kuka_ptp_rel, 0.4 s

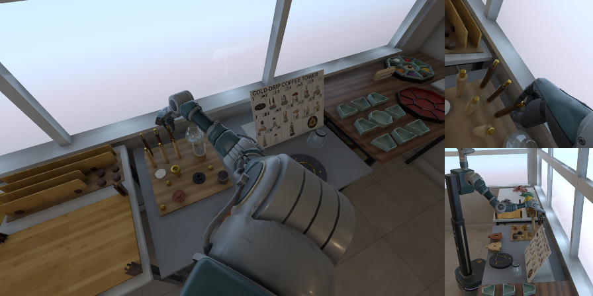R joints 21 36 6 66 39 -57 -14, 586 -482 151, 0 0 -100, 99 -12 0, 8, tips 15 31 125, 15 65 126, 6 43 74, -10 40 66, -22 39 60. Torso joints 811. Base. Head -61 53. Camera 89 -71 804, 29 -53 -80, -88 -48 0

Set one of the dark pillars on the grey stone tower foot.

PTP_REL {A1 0.04, A2 -0.01, A3 0.00, A4 -0.06, A5 0.01, A6 0.01, A7 -0.03}
GRIP(0.0)
SET_thumb({thumb_x 1.0, thumb_y 9.0, thumb_z -3.5})
SET_index({index_x 1.9, index_y -8.8, index_z -3.5})
SET_middle({middle_x 0.1, middle_y -0.1, middle_z -3.2})
SET_ring({ring_x 0.1, ring_y -0.8, ring_z -3.1})
SET_little({little_x 0.8, little_y -0.1, little_z -3.0})
